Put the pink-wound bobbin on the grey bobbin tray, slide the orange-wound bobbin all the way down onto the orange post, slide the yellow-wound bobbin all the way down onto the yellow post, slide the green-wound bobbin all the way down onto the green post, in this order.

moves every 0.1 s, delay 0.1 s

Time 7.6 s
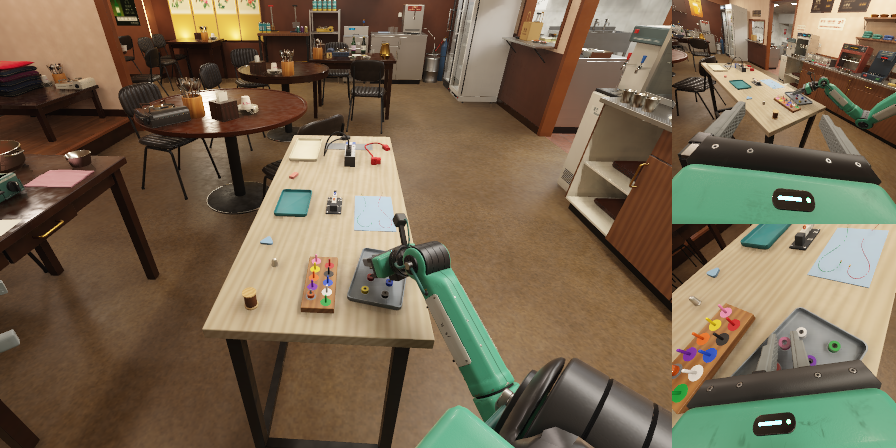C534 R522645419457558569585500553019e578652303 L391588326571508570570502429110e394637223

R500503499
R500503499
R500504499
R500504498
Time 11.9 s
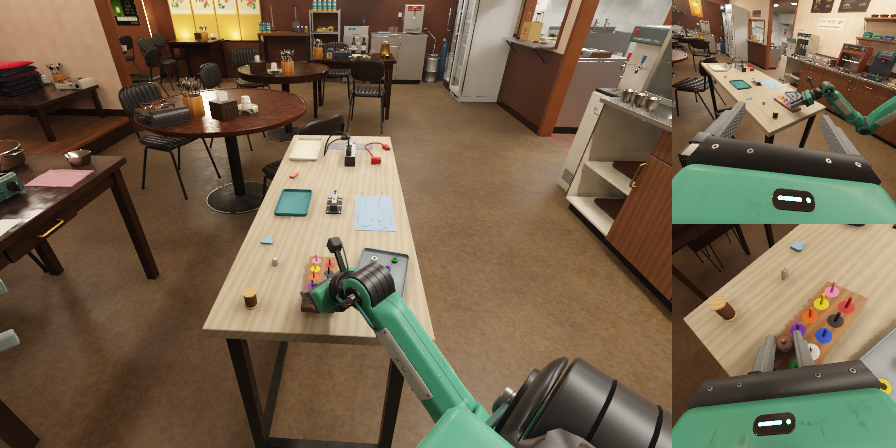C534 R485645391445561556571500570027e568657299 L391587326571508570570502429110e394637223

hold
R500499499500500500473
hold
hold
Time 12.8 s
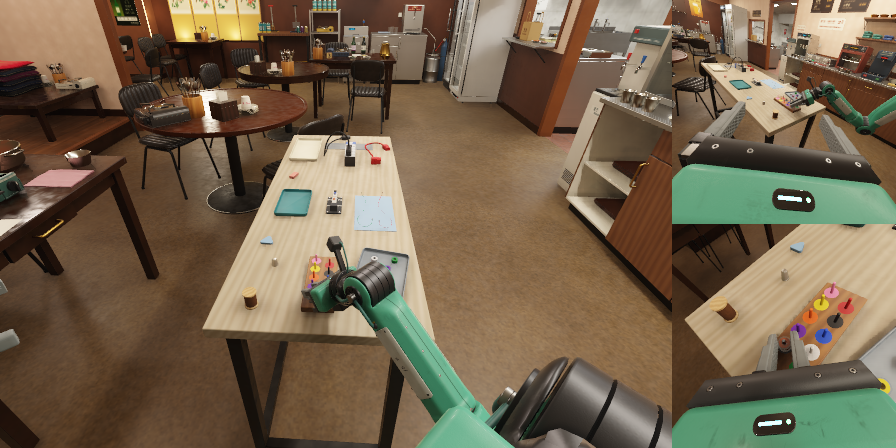C534 R485644391445562556572500570019e568657299 L391587326571508570570502429110e394637223

R500481499500499500500
R500484502500495500500
R500488507500490500500
R500493512500485500500e511487523
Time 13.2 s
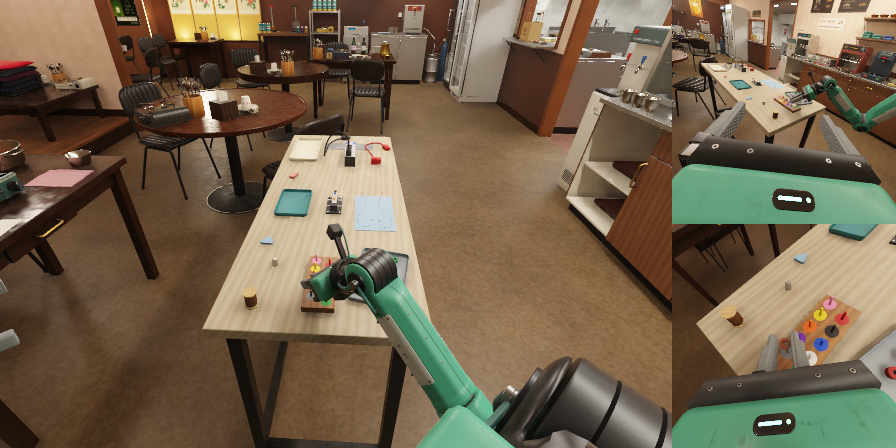C534 R485638392443562555569500572019e568655304 L391587326571508570570502429110e394637223

R500496515501482500500e511485524
R500498516501481500500e511484526
R501500516500482500500e509483526
R502500516500482500500e505483525
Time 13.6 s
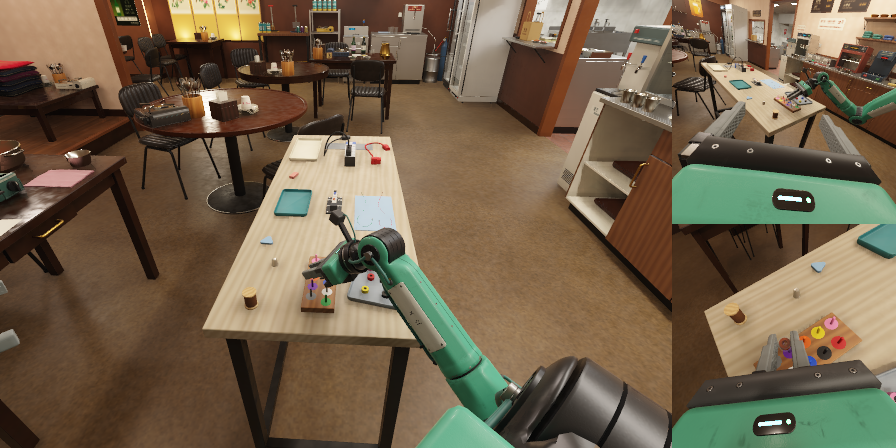C534 R484636398431562539549500587019e573649314 L391587326571508570570502429110e394637223

R502501515500483500500e501484524
R501502512500486500500
R500502508501489500500
R501502503501493500500
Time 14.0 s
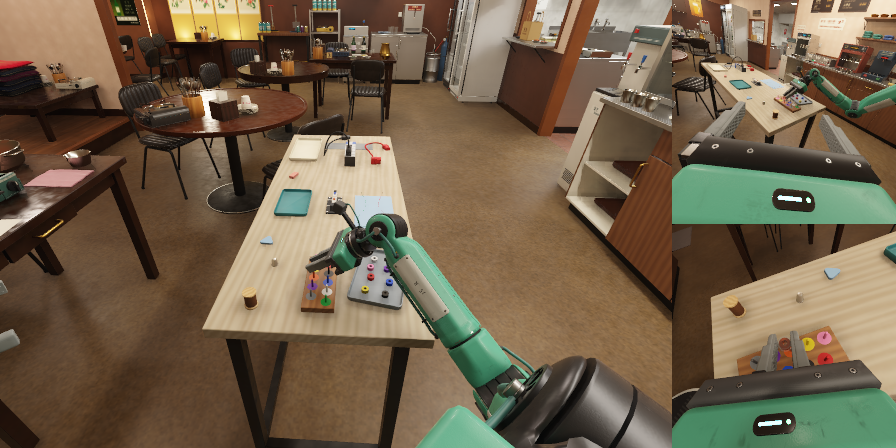C534 R485637405423561519524500597019e575642324 L391587326571508570570502429110e394637223

R501502500500496500500
hold
hold
hold
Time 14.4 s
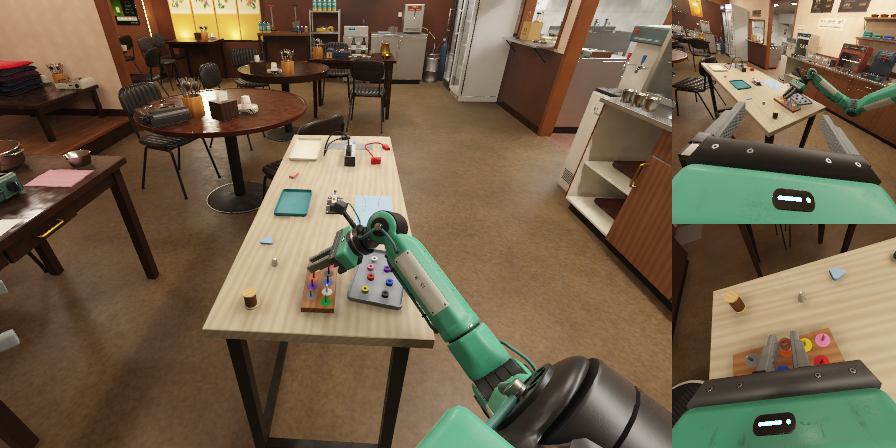C534 R485638406422561514518500598019e575641326 L391587326571508570570502429110e394637223

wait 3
R499499499
R499500499
R500502498
R500504498
R500504499
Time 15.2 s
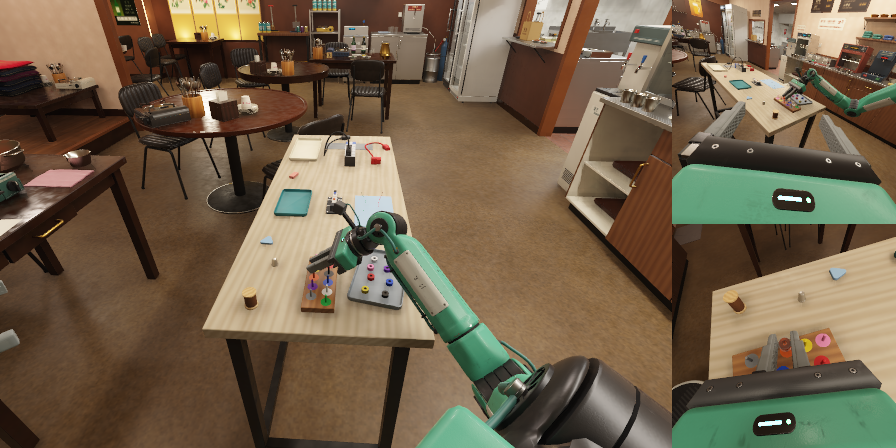C534 R485639406422561515519500598019e575641326 L391587326571508570570502429110e394637223

R500504499
R500504499
R500505499
R500505499
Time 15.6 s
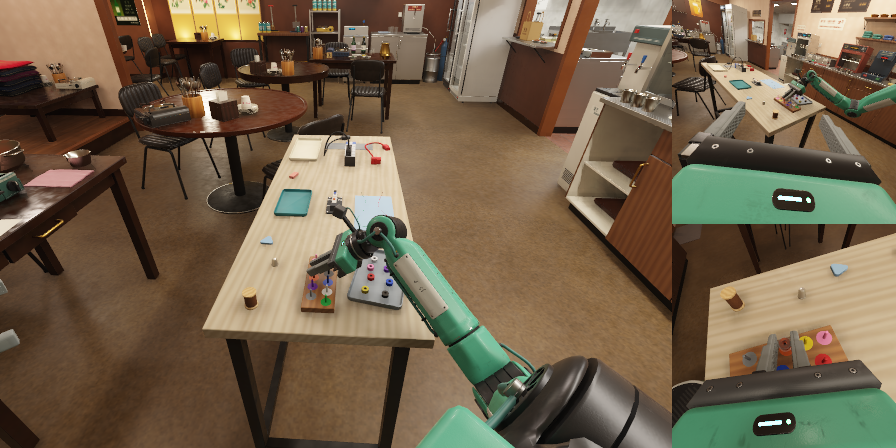C534 R485642406422561515519500598019e575642325 L391587326571508570570502429110e394637223

R500504498
R500504498
R500504499
R500503499
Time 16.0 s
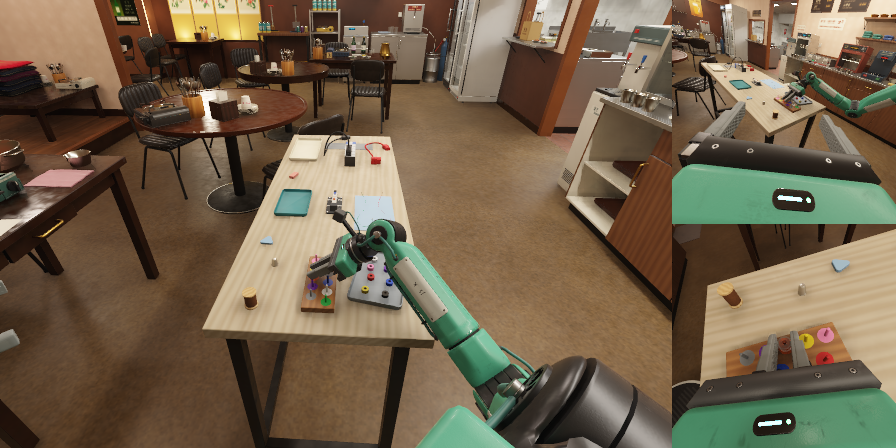C534 R485644406422561515519500598019e575642324 L391587326571508570570502429110e394637223

R500501499
hold
hold
R500499499500500500510
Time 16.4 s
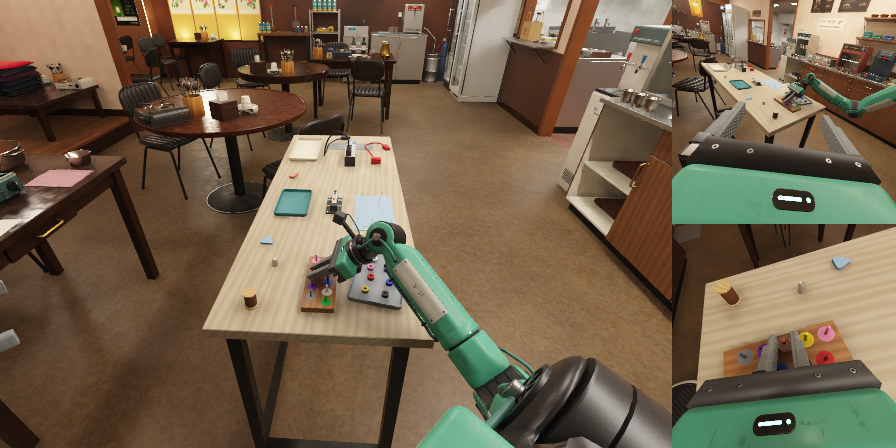C534 R485645406422561515519500598019e575643324 L391587326571508570570502429110e394637223

R500499499500500500508
hold
hold
R500495498
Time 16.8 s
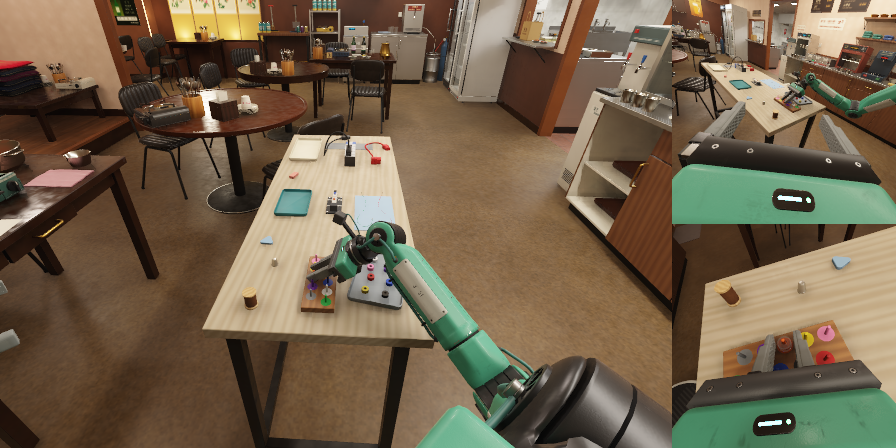C534 R485645406422561515519500598027e575643324 L391587326571508570570502429110e394637223

R500490498
R500485499e497498505
R500481499e496497507
R503482498500502499500
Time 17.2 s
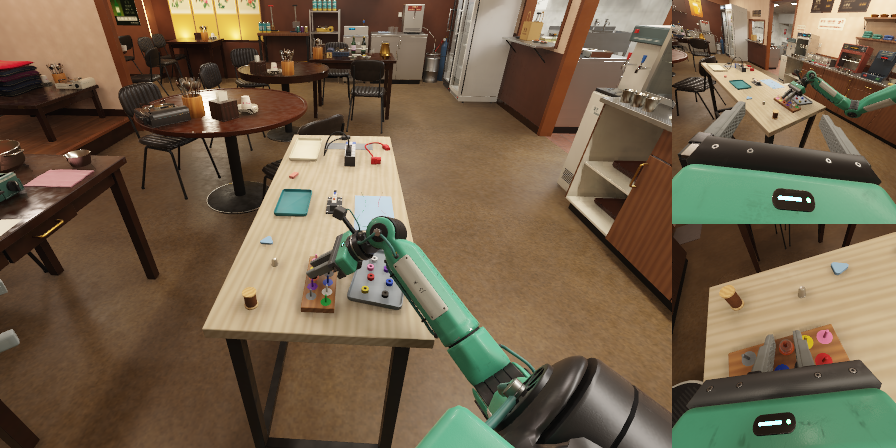C534 R485641406422561515519500598027e574642325 L391587326571508570570502429110e394637223

R510487496500506498500
R518494494499510498500
R524498493498513497500
R528501493498515497500
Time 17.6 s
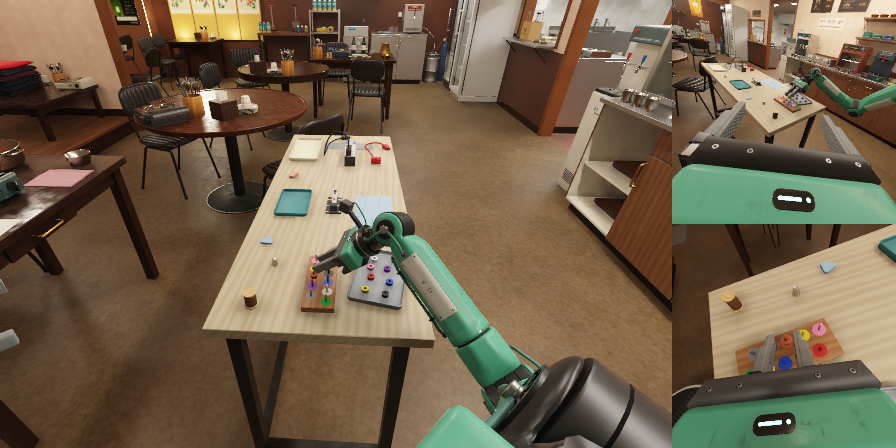C534 R491637405426564522529501596027e578641324 L391587326571508570570502429110e394637223

R528504492498515497500e513507479
R528506491498515496500e511507479
R528506492498515496500e511506480
R528506492498515496500e510505480
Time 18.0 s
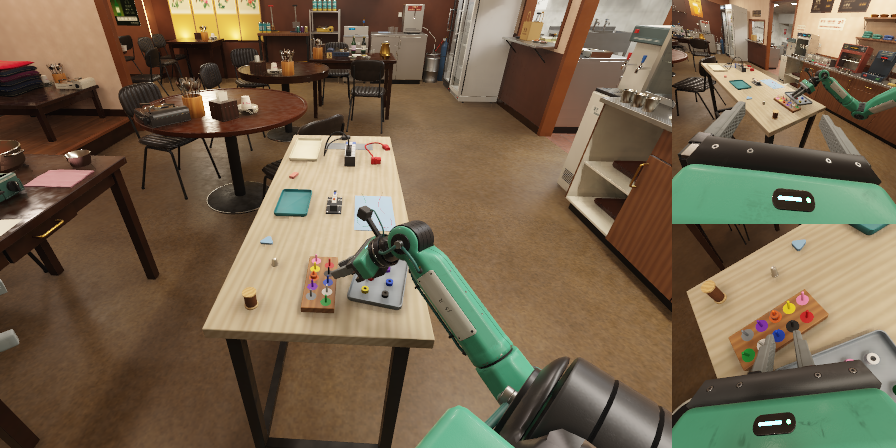C534 R503639402437568536550501586027e585644315 L391587326571508570570502429110e393637223

R528506492499515496500e508506480
R524506493499513497500
R519507494498511498500
R512506496499507498500
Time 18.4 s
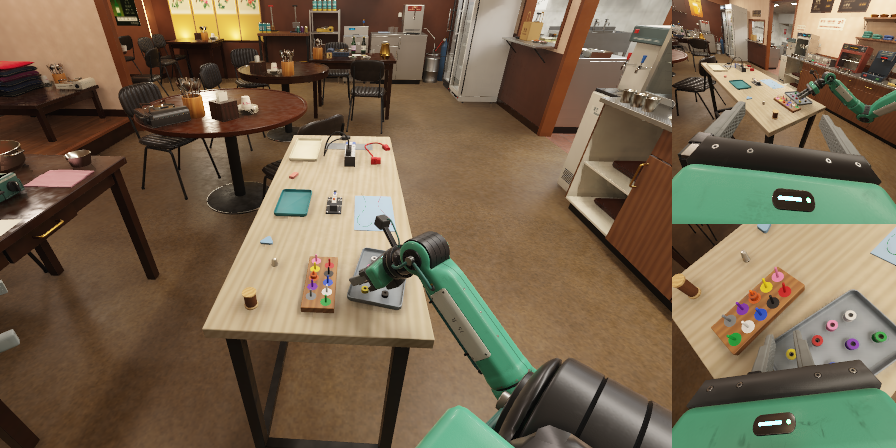C534 R513642399447572546566500575027e588646306 L391587326571508570570502429110e393637223

R506504497500504498500
R502501498500502499500
R501500498
hold
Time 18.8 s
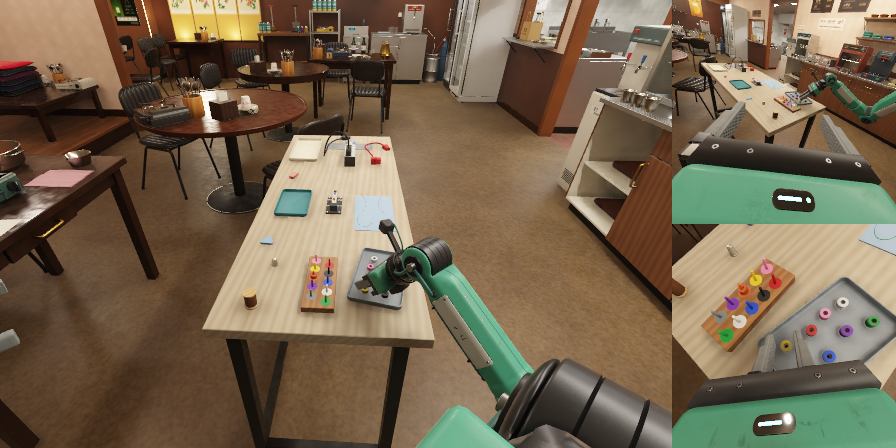C534 R517644398452573549571500570027e589647303 L391587326571508570570502429110e393637223

R500499499
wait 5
R500504499
R499509499
R499510499
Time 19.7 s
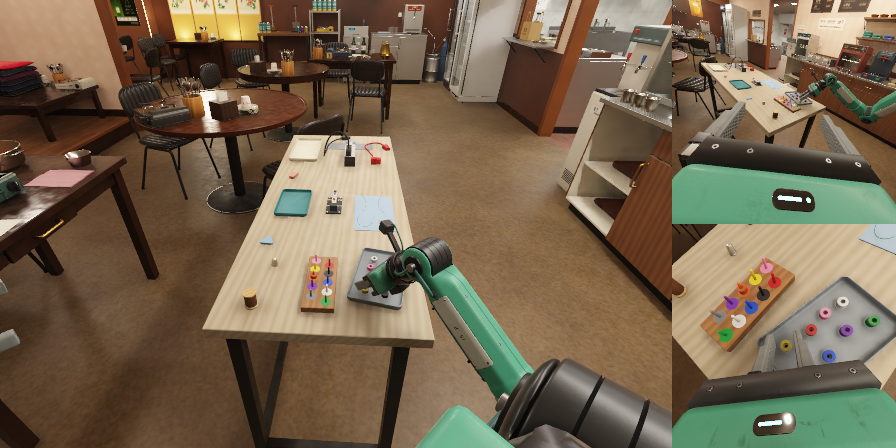C534 R517645398452573549571500570027e589647303 L391587326571508570570502429110e393637223

R500508499
hold
hold
R500499499
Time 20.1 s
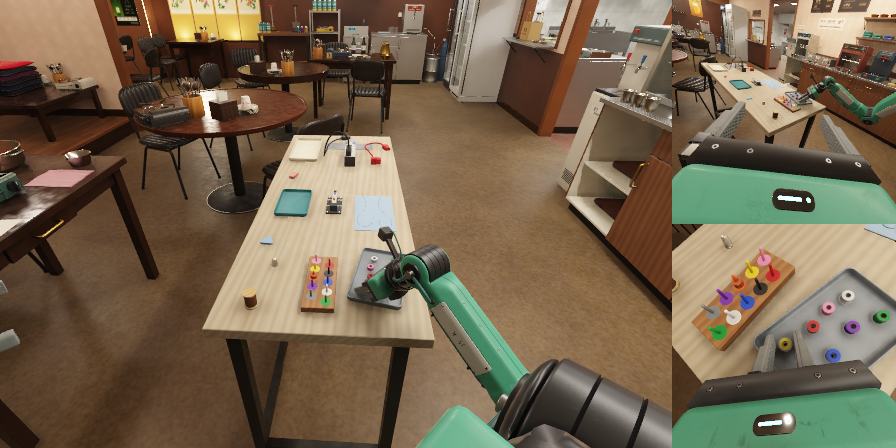C534 R517649398452573549571500570027e589648301 L391587326571508570570502429110e393637223

hold
hold
hold
R500498499500500500473
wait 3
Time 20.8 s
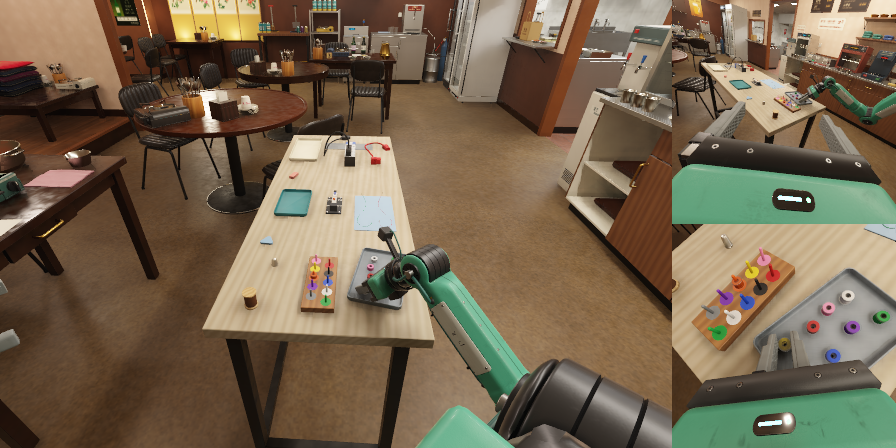C534 R517649398452573549571500570019e589648301 L391587326571508570570502429110e393637223

R500495499
R500489499
R496483501500502500500
R488481506500504500500
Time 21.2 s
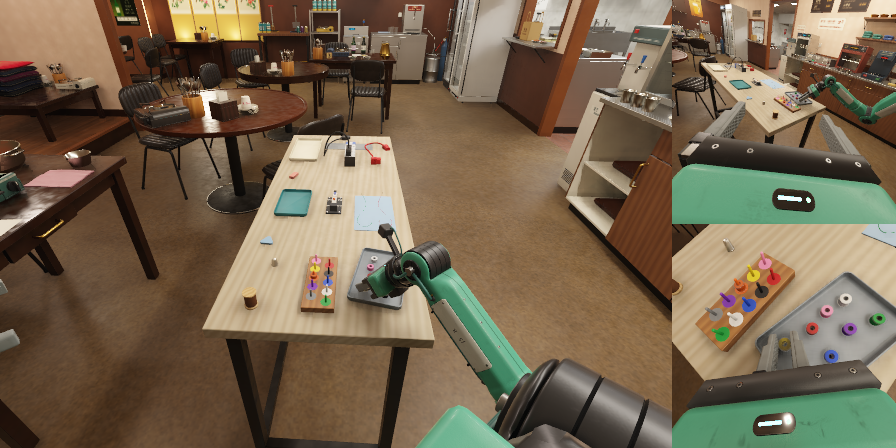C534 R517646399453573549572500570018e589648302 L391587326571508570570502429110e393637223

R476482512500505500500
R464485519500507500500e464501532
R457488523500509500500
R455490524501509501500
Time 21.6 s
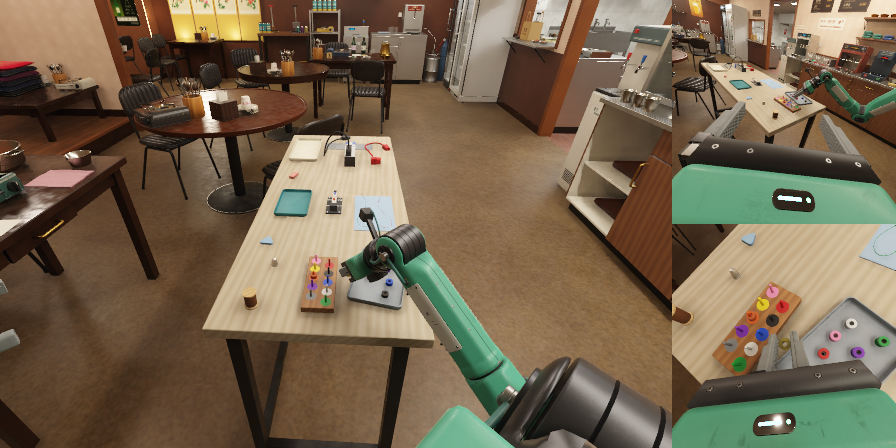C534 R504640405457574553578500563018e580647313 L391587326571508570570502429110e393637223

R461493520501508501500
R469495516500506500500
R477498511500504500500e482494516
R487501505501503500500e497493511
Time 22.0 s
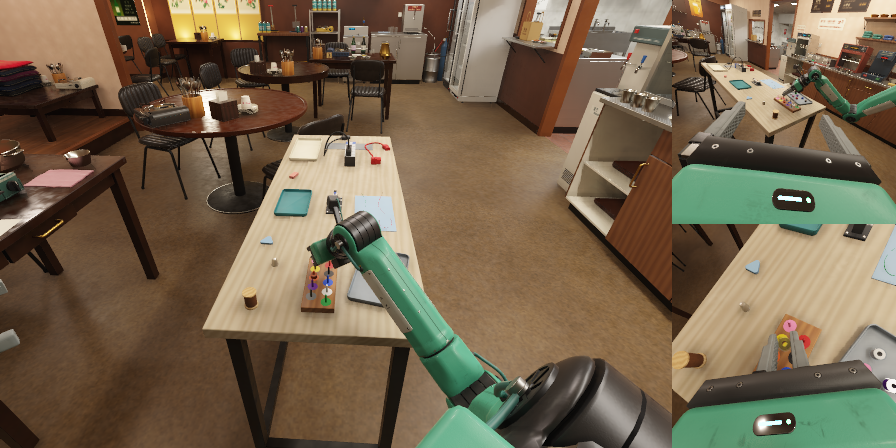C534 R490638413463573557584500555018e564646324 L391587326571508570570502429110e394637223

R495502502e503495506
hold
hold
hold
hold
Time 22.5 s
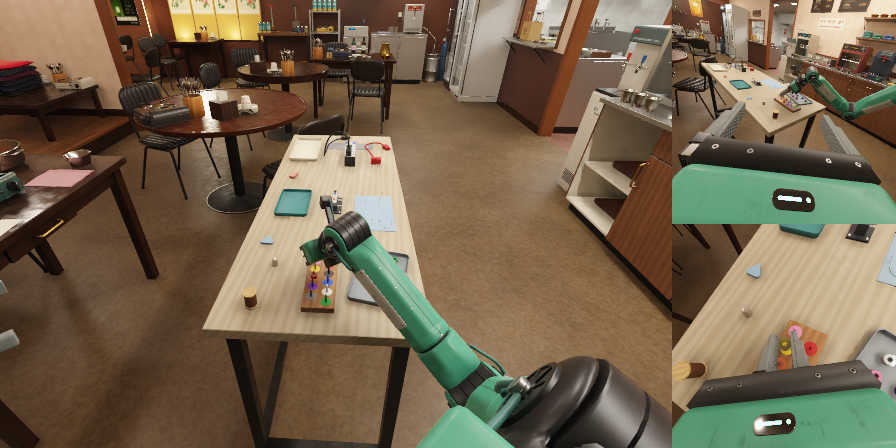C534 R486638415464573558585500552018e564644327 L391587326571508570570502429110e394637223

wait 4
R500501499
R501503499
R501504499
R500504499
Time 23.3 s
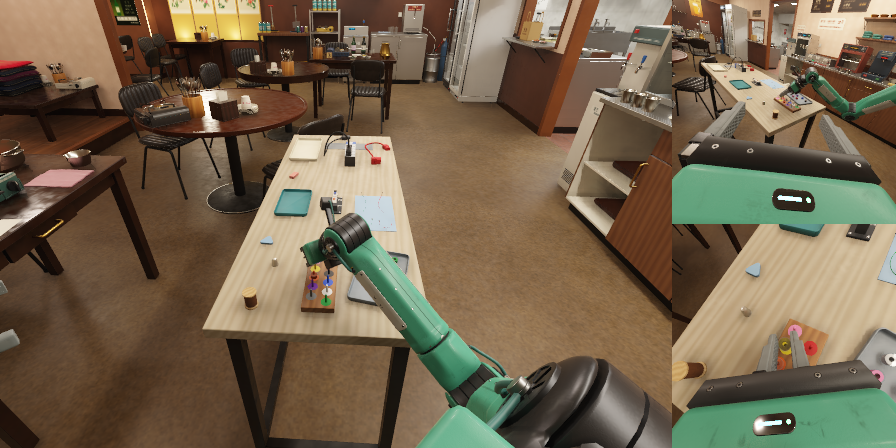C534 R487640415464573558585500552018e564644326 L391587326571508570570502429110e394637223

R500504499
R500504499
R500504499
R500503499
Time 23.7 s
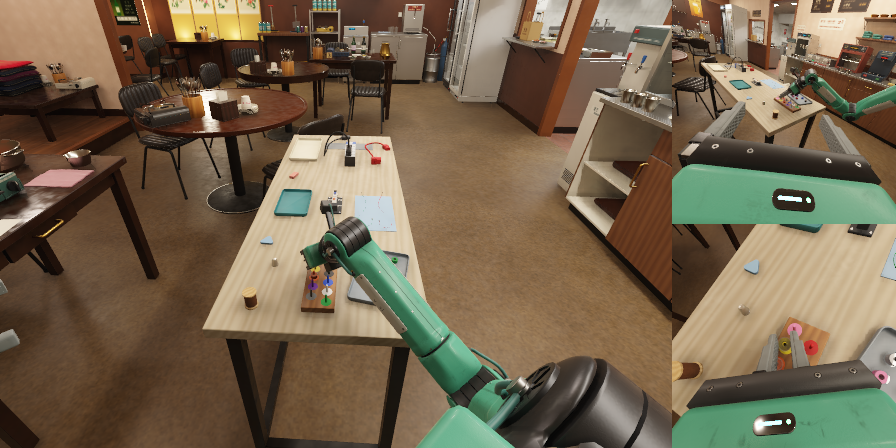C534 R486642415464573558585500552018e564645325 L391587326571508570570502429110e394637223

R500503499
R500504499
R500504499
R500503499
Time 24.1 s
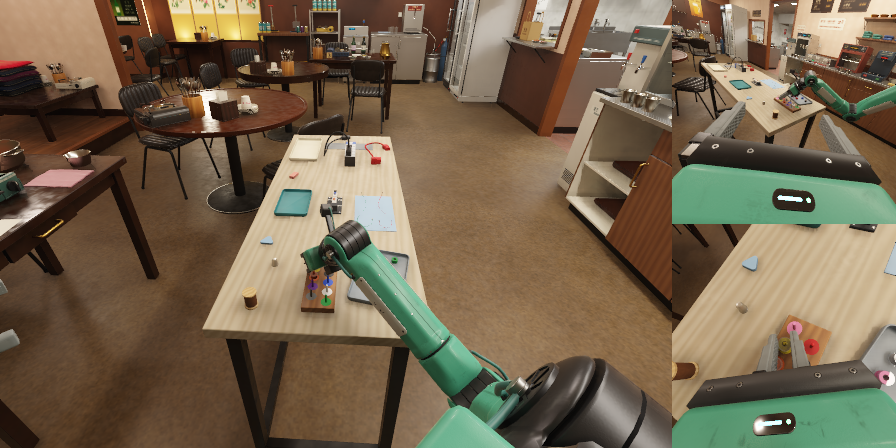C534 R487644416464573558585500552018e564645324 L391587326571508570570502429110e394637223

R500503498
R500503498
hold
R501500499
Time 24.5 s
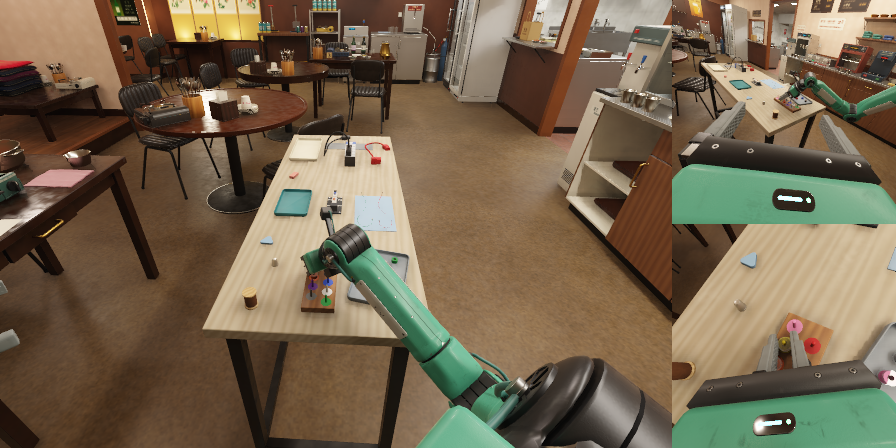C534 R486646415464573558585499552018e565646324 L391587326571508570570502429110e394637223

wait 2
R500500499499500500510
R500500499499500500509
R500499499500500500500
hold
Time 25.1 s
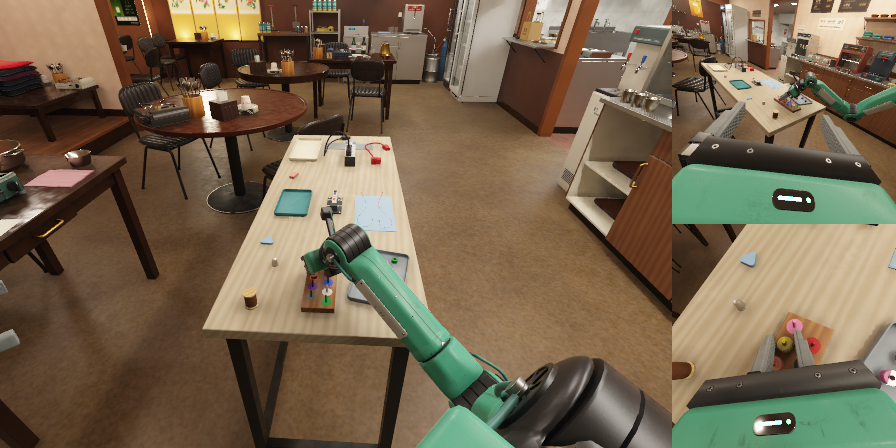C534 R487646415464573558585500552028e565646324 L391587326571508570570502429110e394637223

R500498499
R500493499
R500487499
R500481499
R502479499
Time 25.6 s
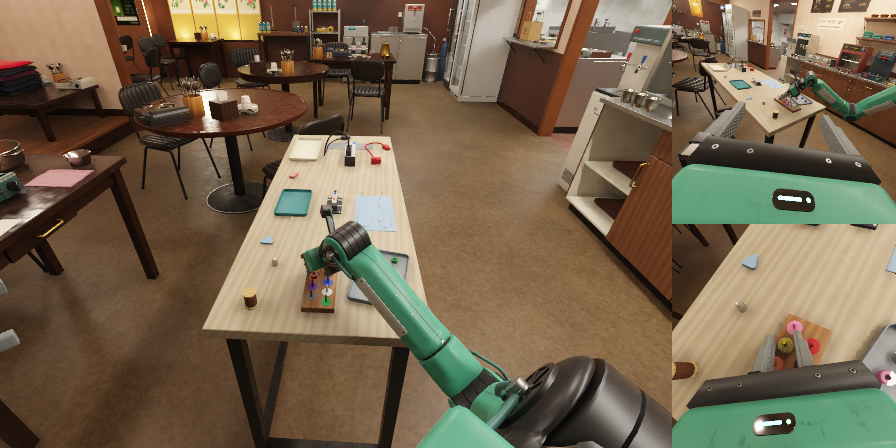C534 R487644415464573558585500552027e565645325 L391587326571508570570502429110e394637223

R513483502501501501500
R525489504503502502500e513500496
R536496506504503502500e521502488
R543501508504503502500e527501484
